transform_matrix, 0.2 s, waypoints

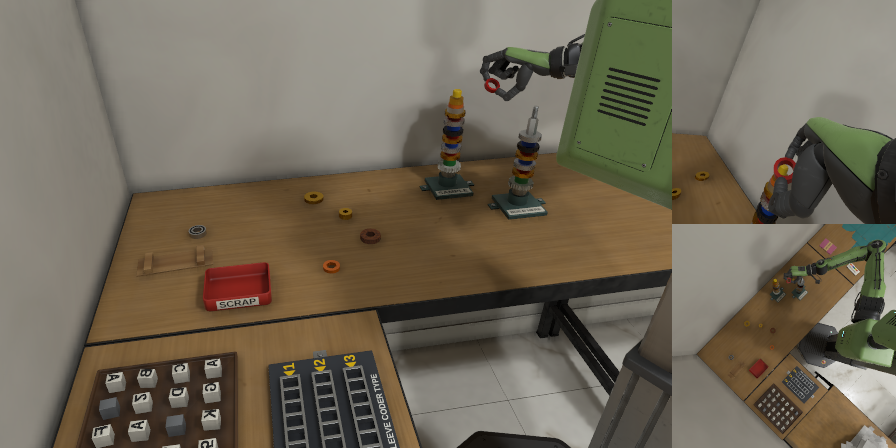R 503 -292 291, 51 37 -78, 82 8 57, 16, tips 18 25 107, 17 67 108, 7 45 64, -10 43 56. Base. Camera -198 673 704, 66 -50 -56, -61 -79 -2
matrix: -0.275 0.815 0.510 0.503 0.927 0.084 0.365 -0.292 0.255 0.573 -0.779 0.291; gripper: 0.016; thumb: 0.018 0.025 0.107; index: 0.017 0.067 0.108; middle: 0.007 0.045 0.064; ring: -0.010 0.043 0.056
base: 0.000 0.000 0.000

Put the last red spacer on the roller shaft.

matrix: -0.390 0.834 0.391 0.499 0.883 0.217 0.416 -0.303 0.262 0.508 -0.821 0.296; gripper: 0.001; thumb: 0.017 0.027 0.105; index: 0.018 0.061 0.105
